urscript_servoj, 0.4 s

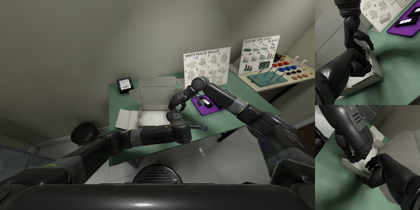R joints 55 37 -62 89 86 -73 -50, 452 -127 98, 0 -10 -100, -2 99 -10, 32, tips 15 26 124, 21 75 127, 4 72 127, -12 68 122, -28 70 109. L joints 39 -1 -79 102 -9 -101 78, 380 -109 90, 20 -1 -98, -98 -3 -20, 0, tips 14 -44 124, 21 -52 125, 4 -53 126, -13 -51 122, -28 -53 109. Torso joints 358. Base. Head 0 52. Camera 68 -1 643, 62 0 -79, 0 -100 0
servoj([0.9614, 0.6500, -1.0762, 1.5538, 1.4994, -1.2769, -0.8676]) # right
rq_move(169) # right
set_thumb([0.015, 0.026, 0.124]) # right
set_index([0.021, 0.075, 0.127]) # right
set_middle([0.004, 0.072, 0.127]) # right
set_ring([-0.012, 0.068, 0.122]) # right
set_little([-0.028, 0.070, 0.109]) # right
servoj([0.6883, -0.0101, -1.3705, 1.7789, -0.1657, -1.7591, 1.3675]) # left
rq_move(255) # left
set_thumb([0.014, -0.044, 0.124]) # left
set_index([0.021, -0.052, 0.125]) # left
set_middle([0.004, -0.053, 0.126]) # left
set_ring([-0.013, -0.051, 0.122]) # left
set_little([-0.028, -0.053, 0.109]) # left
set_torso([0.358])
set_base([0.000, 0.000, 0.0000])
set_head([-0.0009, 0.8995])

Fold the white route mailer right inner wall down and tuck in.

servoj([0.8574, 0.6194, -1.0359, 1.4246, 1.6086, -1.2203, -1.1422]) # right
rq_move(183) # right
set_index([0.021, 0.068, 0.126]) # right
set_middle([0.004, 0.068, 0.126]) # right
servoj([0.6850, -0.0008, -1.3743, 1.7721, -0.1396, -1.7418, 1.3468]) # left
set_thumb([0.016, -0.047, 0.122]) # left
set_index([0.021, -0.049, 0.125]) # left
set_middle([0.004, -0.052, 0.125]) # left
set_ring([-0.013, -0.050, 0.122]) # left
set_little([-0.028, -0.054, 0.109]) # left
set_head([0.0014, 0.8990])
